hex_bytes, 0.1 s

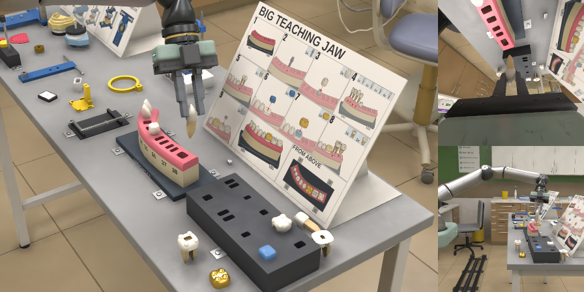R -52 635 1055, 14 83 -54, 93 8 36, 19. Camera 809, 0 56 83, 100 0 0

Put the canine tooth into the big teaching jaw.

8F37A67687FF7E6846EA1
